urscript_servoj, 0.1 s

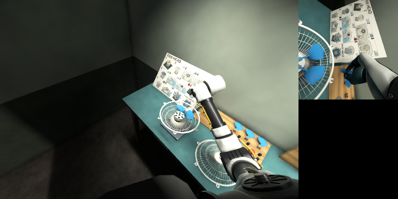R joints 17 33 100 14 -90 11, 469 -463 158, -18 -20 -96, 96 -25 -13, 0, tips 15 40 124, 16 55 125, 7 44 67, -9 40 59, -20 38 55. Torso joints 430. Base. Head -15 46. Camera 70 -27 708, 67 -18 -72, -26 -97 0
servoj([0.2901, 0.5779, 1.7489, 0.2477, -1.5663, 0.1841])
rq_move(255)
set_thumb([0.015, 0.040, 0.124])
set_index([0.016, 0.055, 0.125])
set_middle([0.007, 0.044, 0.067])
set_ring([-0.009, 0.040, 0.059])
set_little([-0.020, 0.038, 0.055])
set_torso([0.430])
set_base([0.000, 0.000, 0.0000])
set_head([-0.2622, 0.8019])

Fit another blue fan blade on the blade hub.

servoj([0.3203, 0.3100, 1.8199, -0.1696, -1.7857, 0.3474])
set_thumb([0.015, 0.046, 0.122])
set_index([0.017, 0.049, 0.123])
set_base([0.000, 0.000, -0.0004])
set_head([-0.2608, 0.8020])
